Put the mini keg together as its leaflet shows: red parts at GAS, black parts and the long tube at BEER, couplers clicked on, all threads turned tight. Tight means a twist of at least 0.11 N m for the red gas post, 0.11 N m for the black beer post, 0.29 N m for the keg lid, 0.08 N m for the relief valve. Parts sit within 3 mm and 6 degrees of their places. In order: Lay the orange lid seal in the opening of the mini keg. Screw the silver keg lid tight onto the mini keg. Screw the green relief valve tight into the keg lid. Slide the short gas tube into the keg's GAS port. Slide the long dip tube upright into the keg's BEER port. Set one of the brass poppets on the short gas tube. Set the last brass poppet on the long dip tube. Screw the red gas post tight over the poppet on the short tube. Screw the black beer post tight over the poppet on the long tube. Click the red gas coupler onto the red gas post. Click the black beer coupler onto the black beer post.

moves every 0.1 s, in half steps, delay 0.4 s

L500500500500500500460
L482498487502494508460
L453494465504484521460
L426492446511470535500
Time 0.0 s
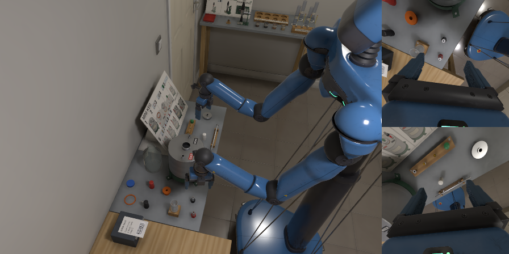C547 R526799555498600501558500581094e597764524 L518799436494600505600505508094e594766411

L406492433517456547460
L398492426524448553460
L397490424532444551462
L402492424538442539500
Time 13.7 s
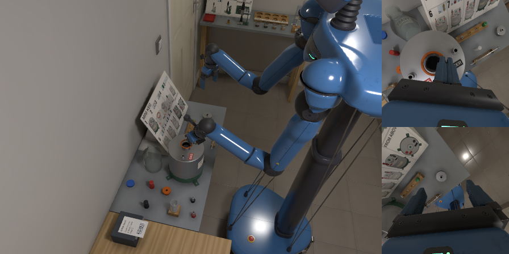C547 R534786603498600501571500570094e599751560 L508787495471585543580496561004e596758439

L500498500500500500510
hold
hold
L500500500
hold
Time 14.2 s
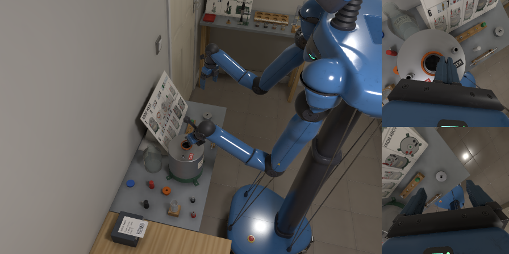C547 R534786603498600501571500570094e599751560 L508788495471585544580496561004e596758438

hold
hold
hold
R500518493504504505480 L499474478500496503500
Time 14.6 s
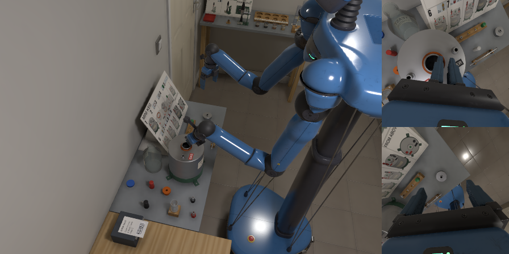C547 R534786603498600501571500570094e599751560 L508788495471585544579496561014e596758438

R501542484505510511500 L497448455499490506500
R502570476507516512500 L496434431498484511500
R501590472507522512500 L495428412499476516500
R505600469502524506500 L493426403501470519500
R508602470495524496500 L492426402503468518500
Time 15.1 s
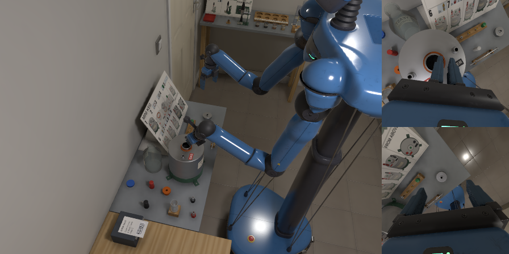C547 R534789602496600503573501569094e602752557 L507784492469585543578497562014e597758438

R505594474491520492500 L490430398505466516500
R503580478492516489500 L490436395505466516500
R504564485493510490500 L492448392505468511500
R504550492495506494500 L495458385508468507500
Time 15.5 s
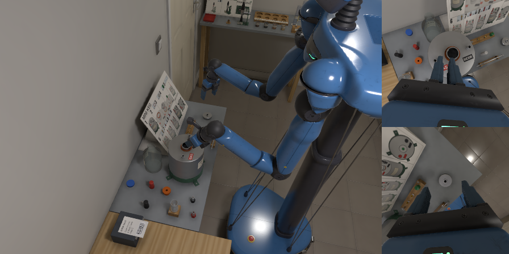C547 R535809596492599506583504556074e608755552 L506768472451579536565506576014e604759434

R502532496 L496472379508470504500
R500518497 L497486381508474501500
R500506500 L498496392507478500500
L497500405504482499500
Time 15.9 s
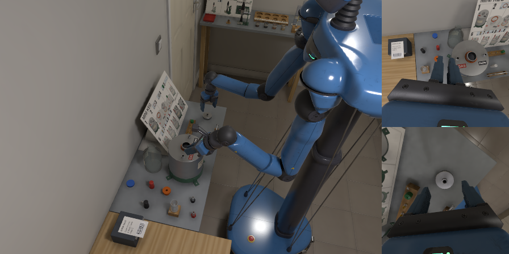C547 R536826592500600500589500546074e604754553 L505755448436573525543507590014e607759434

L497502425502488499500
L497502442502492499500
R500500500 L500504463
L500506480500496500500
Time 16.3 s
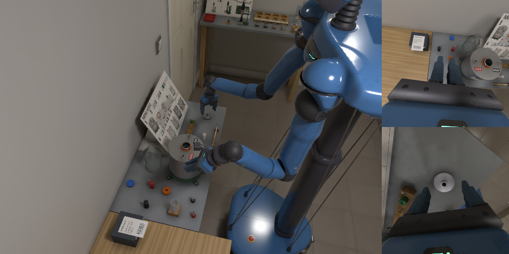C547 R536830592500600500589500546074e604754554 L505752424431571517526501597014e605759433

hold
L500502497
hold
hold
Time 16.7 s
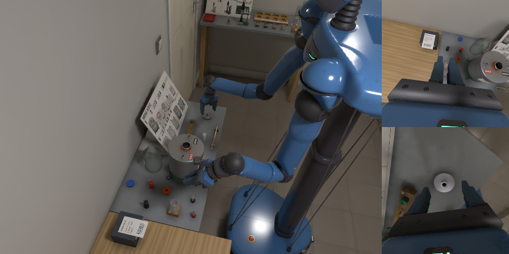C547 R536830592500600500589500546074e604754554 L504752413431571515521500598014e603759432

hold
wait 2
R501498502
hold
R500500500
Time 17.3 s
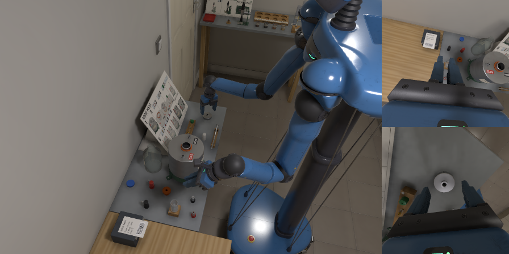C547 R536830592500600500589500546074e604754554 L504753412431571514520500598014e603759432

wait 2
R497526500
R495552496
R496550498
R500536500
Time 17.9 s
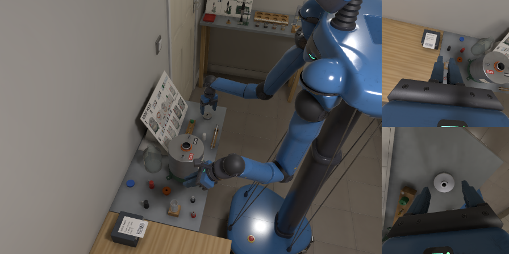C547 R536830592500600500589500546074e604754554 L504753412431571514520500598014e603759432

R500518500
hold
hold
hold
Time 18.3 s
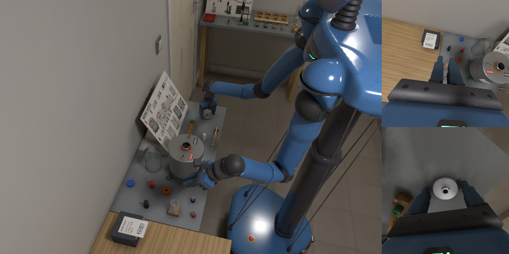C547 R535840591500600500589500546074e600752555 L504753412431571514520500598014e603759432

hold
R500500500500500500460
R500500500500500500460
R500500500500500500460
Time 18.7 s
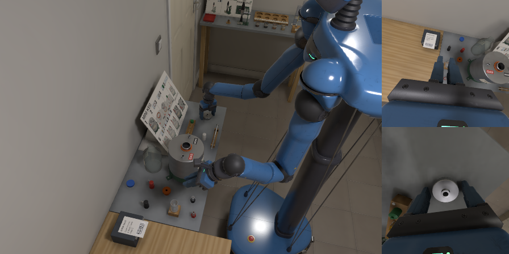C547 R535840591500600500589500546074e600752555 L504753412431571514520500598014e603759432

R500500500500500500460
R500498500500500500490
R500498500500500500490
R500500500500500500490
hold
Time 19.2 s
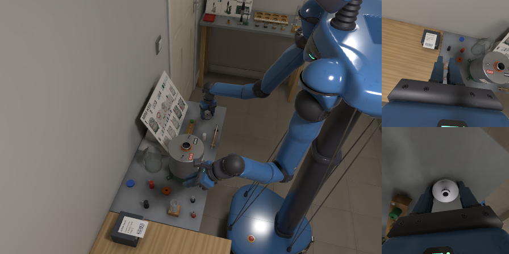C547 R535841591500600500589500546057e600752555 L504753412431571514520500598014e603759432

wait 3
R497478492501498504500
R493454480502496509500
R483436460503492518500
R475424442503488528500
R470416433504484536500
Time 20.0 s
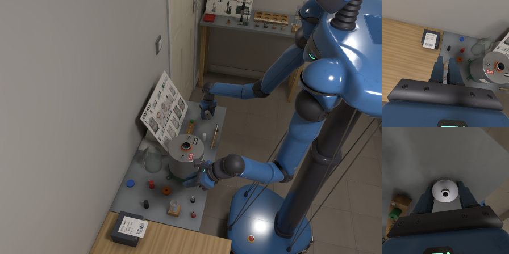C547 R535840591500600500589500546057e602753554 L504753412431571514520500598014e603759432

R467412428505482541500
R466412426508480541500
R466412426511478542500
R464412424512478541500
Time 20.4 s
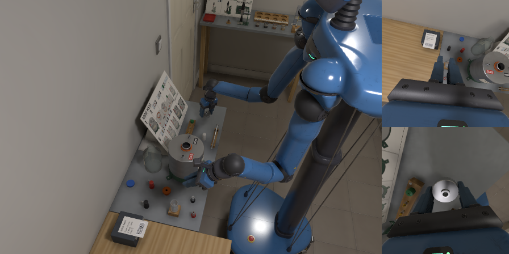C547 R531825581483599502584514552057e615757546 L504753412431571514520500598014e603759432

R465412422513478535500
R468416419515478524500
R470422415515478514500
R470432413516478501500
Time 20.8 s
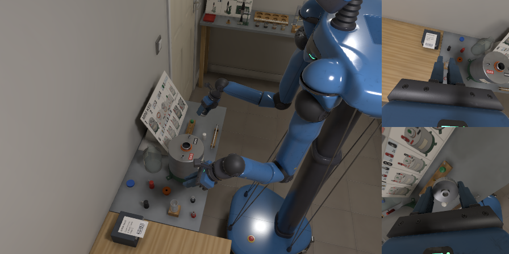C547 R523805565453588504567533566057e629759539 L504753412431571514520500598014e603759432

R470442408515476489500
R472452401512476479500
R473464396510478470500
R473478393509478461500 L500500500
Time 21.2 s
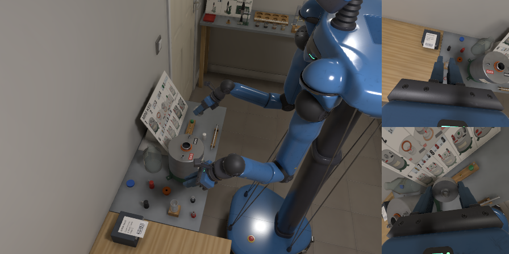C547 R517787546440580505550533580057e628759539 L504753412431571514520500598014e603759432

R475490389505478456500
R475498389502480456500
R476502393502482459500
R481506403500484463500
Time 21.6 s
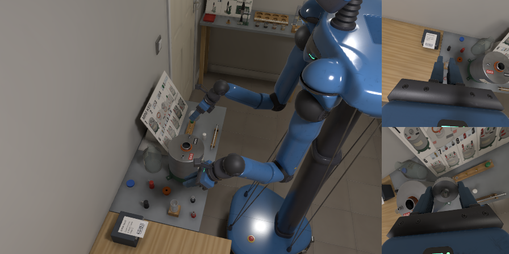C547 R511778524454589503539517590057e607756534 L504753412431571514520500598014e603759432

R484512420499486471500
R492526449497490480500
R497536475498494487500
R500530493500498493500
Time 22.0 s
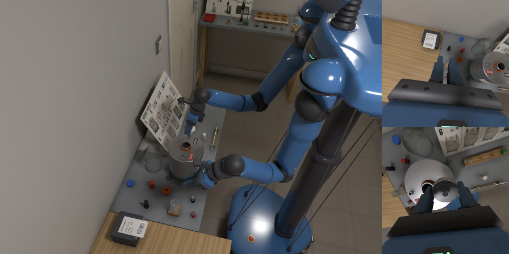C547 R505778499485599501528503596057e584744522 L504753412431571514520500598014e603759432

R500518500
R501508502
hold
hold
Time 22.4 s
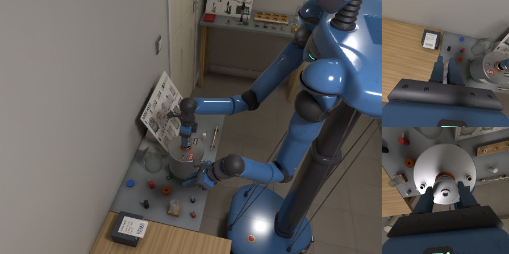C547 R504785489500600500522500598057e577739518 L504753412431571514520500598014e603759432

R500508500
R498516501
R498520501
R500518500
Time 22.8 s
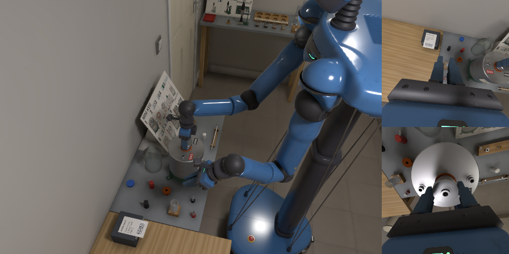C547 R504786489500600501522499597057e577739518 L504753412431571514520500598014e603759432

hold
R500504500
hold
hold
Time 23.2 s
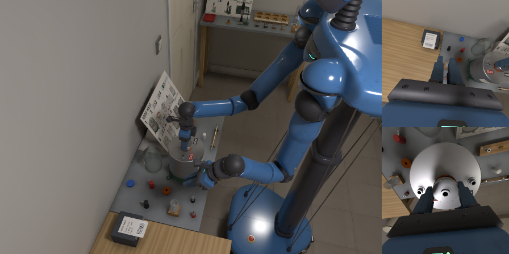C547 R503790490500600501522499597057e577739518 L504753412431571514520500598014e603759432

R500504500499542498500
R500504500499586498500
R502504499500600500500
R502504499500602500500
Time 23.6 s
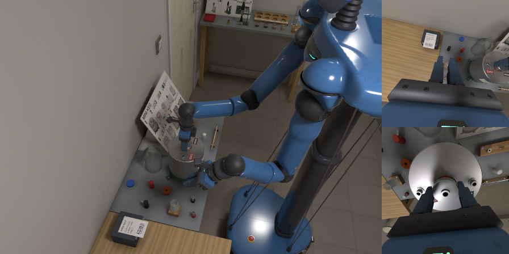C547 R503790490500600501522500597056e577739518 L505753412431571514520500598014e603759432

R502504499500602500500
R502504499500602500500
R500504497500602500500
R499504498500602500500
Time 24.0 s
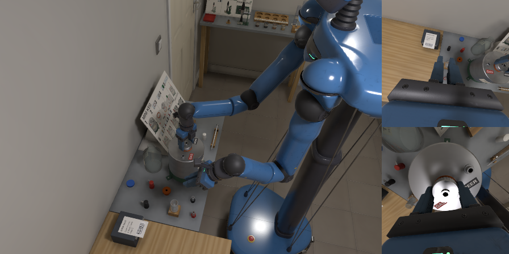C547 R503790490500600500580500559056e577739518 L504753412431571514520500598014e603759432

R499504498500602500500
R499504498500602500500
R499504498500602500500
R500504500500602500500
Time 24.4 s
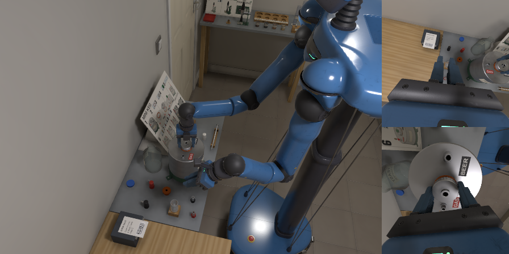C547 R503790490500600500599500486056e577739518 L505753412431571514520500598014e603759432

R500504500500602500500
R500502500500602500500
R502502499500602500500
R502502499500602500500
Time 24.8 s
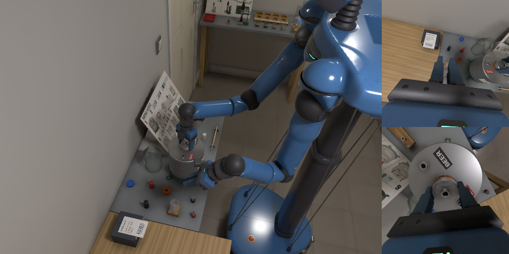C547 R503791490500600500561500420056e578739518 L504753412431571514520500598014e603759432

R502502499500602500500
R502502499500600500500
R502502499500600500500
R502502499500600500500
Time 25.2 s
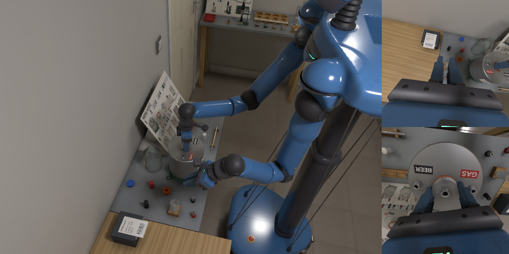C547 R503791490500600500486500401056e578739518 L504753412431571514520500598014e603759432

R502502499500602500500
R502502499500602500500
R502502499500600500500
R502502499500600500500
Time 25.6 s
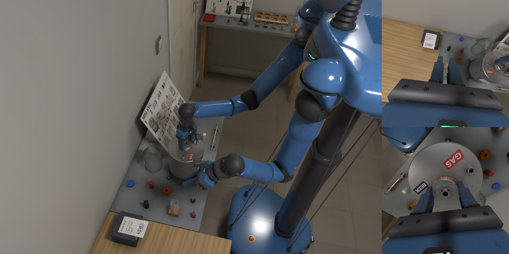C547 R503791490500600500421500439056e578739518 L504753412431571514520500598014e603759432

R502502499500600500500
R502502499500602500500
R502502499500602500500
R502502499500592500500
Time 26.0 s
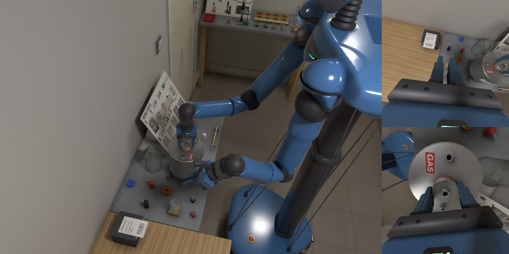C547 R503791490500600500401500513056e578739518 L504753412431571514520500598014e603759432

R502502499500556500500
R502500499500520500500
hold
hold
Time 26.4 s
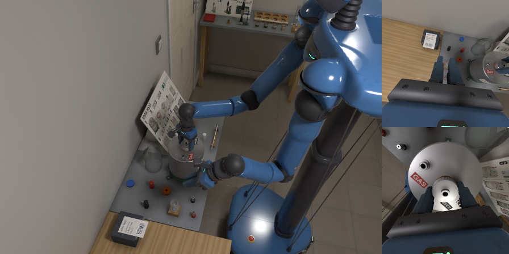C547 R503791490500600500437500577056e578739518 L504753412431571514520500598014e603759432

R502502499500500500510
hold
hold
hold
R500498500500492500500
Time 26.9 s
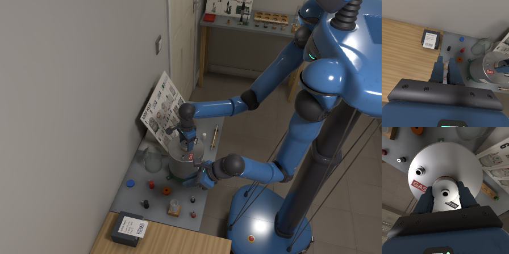C547 R503791490500600500444500583056e578739519 L504753412431571514520500598014e603759432

R498498501500452500500
R498498501500412500500
R500500500500396500500
R500500500500392500500
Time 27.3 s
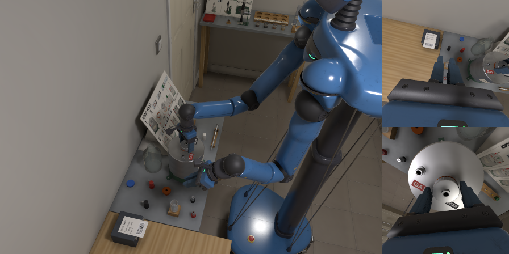C547 R504791489500600500442500581066e578739518 L504753412431571514520500598014e603759432

R500500500500392500500
R500500500500394500500
R500500500500394500500
R500498500500392500500
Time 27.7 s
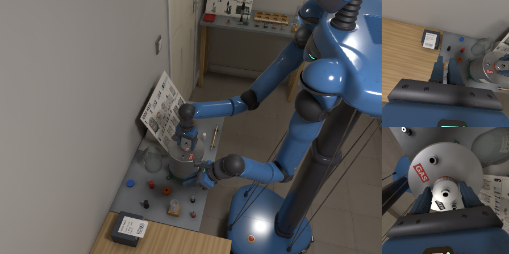C547 R503791489500600500402500520066e578739518 L504753412431571514520500598014e603759432

R501498502500392500500
R503500500499392498500
R502500499499392498500
R500500500500392500500
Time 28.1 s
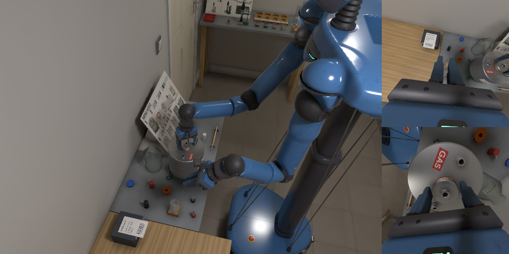C547 R503791489500600500419500441066e578739518 L504753412431571514520500598014e603759432

R500500500500392500500
R500500500500394500500
R500498500500392500500
R500498500500392500500
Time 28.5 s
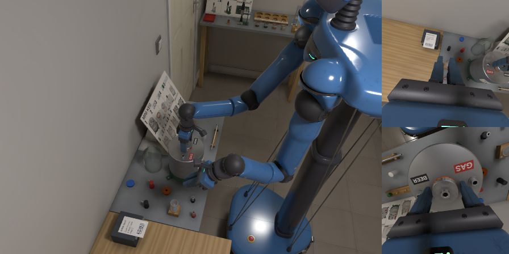C547 R504791489500600500490500401066e578739519 L504753412431571514520500598014e603759432

R500498500500392500500
R500500500500392500500
R500500500500394500500
R500500500500394500500
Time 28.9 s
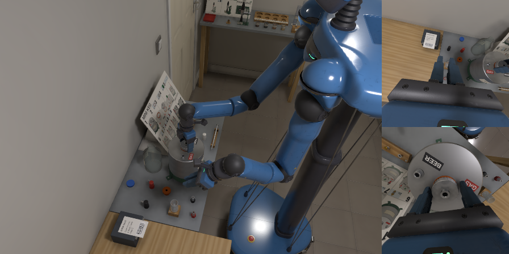C547 R503791489500600500567500425066e578739518 L504753412431571514520500598014e603759432

R501500502500392500500
R503500500500392500500
R502498499500392500500
R500498500500392500500
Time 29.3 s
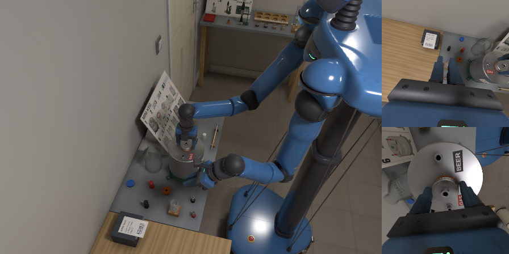C547 R503791489500600500600500499066e578739518 L504753412431571514520500598014e603759432

R500500500500392500500
R500500500500392500500
R500500500500392500500
R500500500500400500500
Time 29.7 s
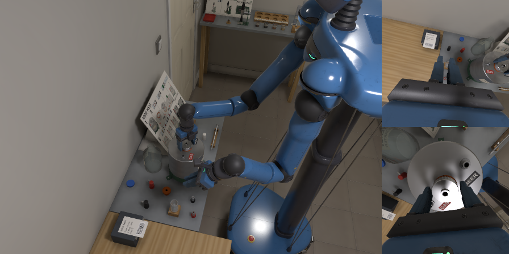C547 R504791489500600500568500573066e578739518 L504753412431571514520500598014e603759432

R500500500500438500500
hold
hold
hold
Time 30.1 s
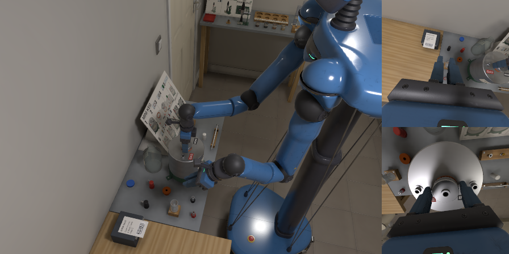C547 R503791489500600501493499600066e578739518 L504753412431571514520500598014e603759432

R501498502500500500484
hold
hold
hold
hold
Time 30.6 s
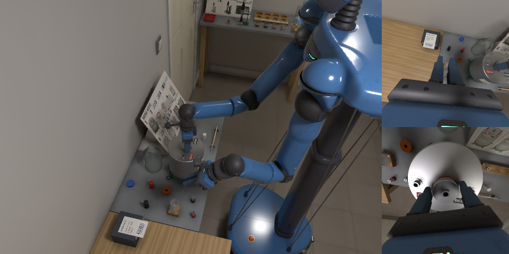C547 R503791489500600501484499599066e578739518 L504753412431571514520500598014e603759432

R502500499499500498492
R502500499499526498500
R502500499500570500500
R502500499500598500500
R500500500500606500500
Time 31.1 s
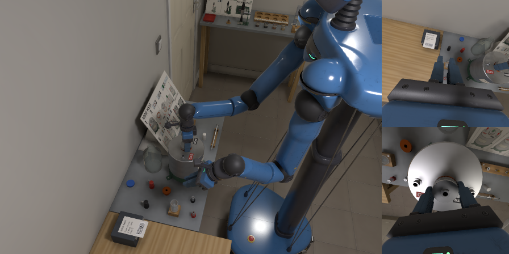C547 R504791490500600501484499599057e578739518 L504753412431571514520500598014e603759432

R500500500500608500500
R500500500500608500500
R500500500500608500500
R500500500500608500500
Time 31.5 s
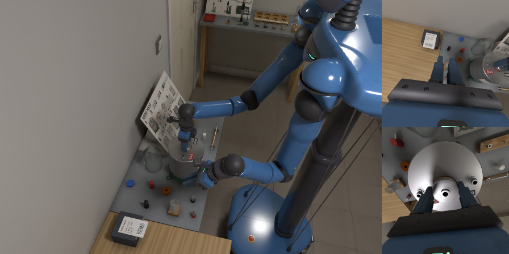C547 R504791490500600500548500588057e578739518 L504753412431571514520500598014e603759432

R500500500500608500500
R500500500501608502500
R502500499501608502500
R502500499500608500500
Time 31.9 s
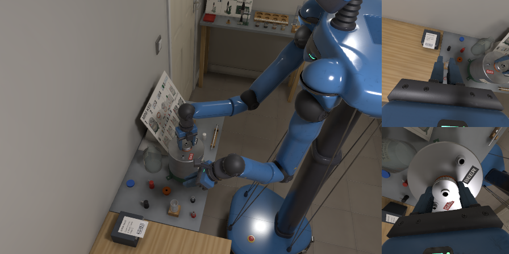C547 R503791489500600500597500523057e577739518 L504753412431571514520500598014e603759432

R502500499500608500500
R502500499500608500500
R502500499500608500500
R502500499500608500500
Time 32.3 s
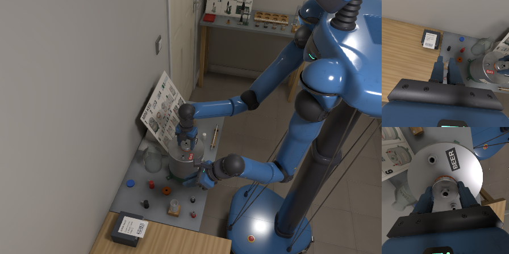C547 R503791489500600500582500443057e578739518 L504753412431571514520500598014e603759432

R502500499500608500500
R502500499500608500500
R502500499500608500500
R502500499500608500500
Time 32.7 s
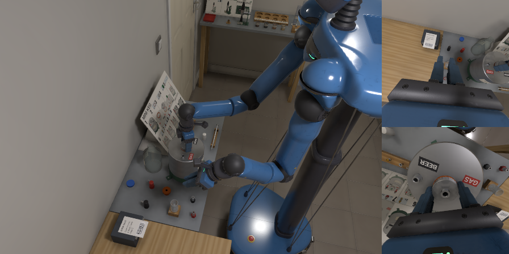C547 R503791490500600500513500401057e578739519 L504753412431571514520500598014e603759432

R502500499502608499500
R502500499502608499500
R502500499502606499500
R502500499500606500500
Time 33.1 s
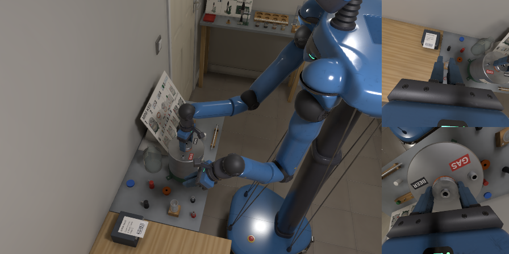C547 R503792490500600500435499424057e578740519 L504753412431571514520500598014e603759432

R502500499500608500500
R502500499500608500500
R502500499500608500500
R502500499500608500500
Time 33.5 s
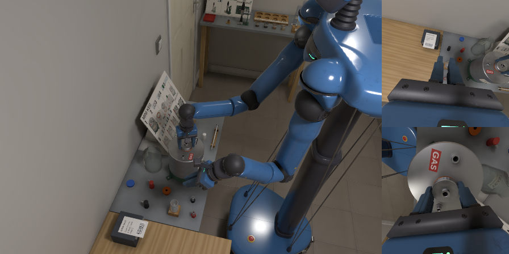C547 R503792490500600500400500496057e578740519 L504753412431571514520500598014e603759432

R502500499500584500500
R502500499500540500500
hold
hold
